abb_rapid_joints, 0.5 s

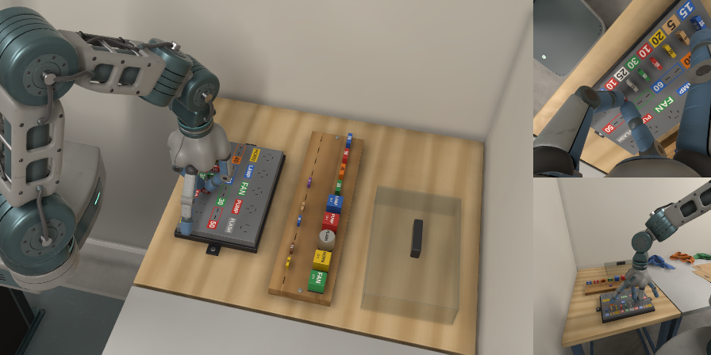R joints 39 -93 9 125 -3 43 56, 368 163 867, 0 7 -100, 100 0 0, 0, tips 0 -9 157, 107 0 151, 0 10 157, -108 0 150. Torso joints 535. Base. Camera 675 -619 1833, -15 64 -75, 97 24 1
MoveAbsJ [39.2,-93.0,8.8,125.0,-2.9,43.0,55.9], vmax, fine, tool0;
g_MoveTo 0.0;
Set_thumb [0.0,-9.0,157.4];
Set_index [107.3,0.0,150.6];
Set_middle [0.0,9.7,157.5];
Set_ring [-107.5,0.0,150.2];
Set_torso [535.1];
Set_base [0.0,0.0,0.0];

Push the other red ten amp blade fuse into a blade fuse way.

MoveAbsJ [39.2,-93.0,9.4,125.3,-3.0,42.1,56.0], vmax, fine, tool0;
Set_thumb [0.0,-4.9,155.2];
Set_index [106.9,0.0,150.8];
Set_middle [0.0,3.4,154.2];
Set_ring [-107.6,0.0,150.1];
Set_base [0.1,0.0,0.0];
